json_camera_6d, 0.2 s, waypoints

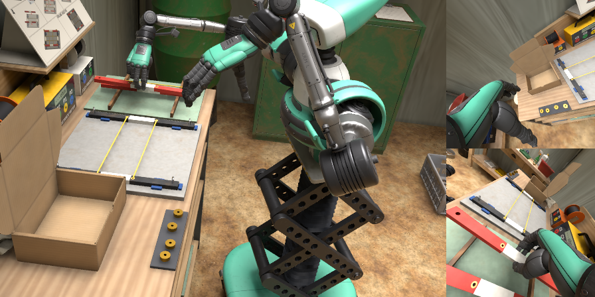R -281 -229 1665, -10 83 55, -15 54 -83, 21, tips 14 30 125, 22 66 127, 2 66 128, -10 40 66, -21 39 60. L -12 -105 945, -9 83 55, 98 -2 20, 96, tips 15 12 123, 21 -106 124, 4 -106 125, -13 -107 122, -28 -104 102. Base. Camera 1701, 9 -83 -55
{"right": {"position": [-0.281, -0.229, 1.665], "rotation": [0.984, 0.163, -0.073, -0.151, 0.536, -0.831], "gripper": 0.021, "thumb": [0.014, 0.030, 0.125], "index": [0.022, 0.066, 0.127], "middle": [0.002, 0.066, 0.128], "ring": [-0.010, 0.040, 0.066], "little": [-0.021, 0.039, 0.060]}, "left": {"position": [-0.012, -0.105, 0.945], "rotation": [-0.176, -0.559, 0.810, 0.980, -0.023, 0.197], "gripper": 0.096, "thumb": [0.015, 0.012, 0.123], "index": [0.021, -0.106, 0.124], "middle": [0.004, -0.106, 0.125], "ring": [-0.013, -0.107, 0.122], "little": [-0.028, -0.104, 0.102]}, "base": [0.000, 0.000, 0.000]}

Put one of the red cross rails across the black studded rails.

{"right": {"position": [-0.289, -0.216, 1.641], "rotation": [0.947, 0.246, -0.207, -0.308, 0.505, -0.807], "gripper": 0.006, "thumb": [0.015, 0.036, 0.124], "index": [0.021, 0.063, 0.126], "middle": [0.002, 0.063, 0.127], "ring": [-0.010, 0.040, 0.065], "little": [-0.022, 0.040, 0.059]}, "left": {"position": [-0.012, -0.105, 0.945], "rotation": [-0.176, -0.559, 0.810, 0.980, -0.023, 0.197], "gripper": 0.096, "thumb": [0.015, 0.012, 0.123], "index": [0.021, -0.106, 0.124], "middle": [0.004, -0.106, 0.125], "ring": [-0.013, -0.107, 0.122], "little": [-0.028, -0.104, 0.102]}, "base": [0.000, 0.000, 0.000]}
